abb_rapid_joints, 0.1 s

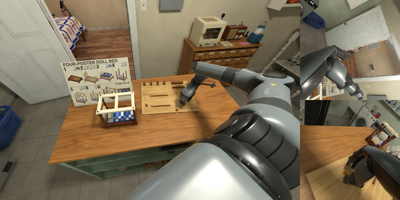R joints 13 81 -32 74 124 -79 -109, 401 -522 52, -1 -1 -100, -2 100 -1, 32, tips 16 23 124, 26 71 124, 6 71 124, -13 40 66. L joints -35 98 84 137 -103 52 -14, 431 153 630, 67 -73 13, -71 -59 38, 96, tips 17 13 122, 29 -106 123, 6 -107 125, -18 -107 121. Torso joints 750. Base. Head -33 50. Camera 115 -42 661, 54 -35 -76, -54 -84 0
T_ROB_R: MoveAbsJ [13.2,81.5,-32.4,74.5,124.0,-78.8,-109.3], vmax, fine, tool0;
T_ROB_R: g_MoveTo 31.6;
T_ROB_R: Set_thumb [16.3,22.9,123.6];
T_ROB_R: Set_index [25.7,70.8,124.3];
T_ROB_R: Set_middle [5.6,71.2,124.4];
T_ROB_R: Set_ring [-13.1,40.0,66.3];
T_ROB_L: MoveAbsJ [-35.0,98.1,83.7,137.4,-103.2,52.1,-13.8], vmax, fine, tool0;
T_ROB_L: g_MoveTo 96.0;
T_ROB_L: Set_thumb [16.8,12.6,122.0];
T_ROB_L: Set_index [29.1,-106.0,123.5];
T_ROB_L: Set_middle [5.6,-106.9,124.6];
T_ROB_L: Set_ring [-18.0,-107.0,121.0];
Set_torso [750.3];
Set_base [0.0,0.0,0.0];
Set_head [-32.8,49.8];

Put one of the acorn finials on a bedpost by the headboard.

T_ROB_R: MoveAbsJ [13.4,81.2,-32.6,74.7,123.6,-78.4,-108.9], vmax, fine, tool0;
T_ROB_R: g_MoveTo 28.9;
T_ROB_R: Set_thumb [17.3,25.9,123.6];
T_ROB_R: Set_index [25.7,69.8,124.3];
T_ROB_R: Set_middle [5.6,68.2,124.4];
T_ROB_R: Set_ring [-13.3,40.1,66.1];
Set_head [-32.6,49.7];
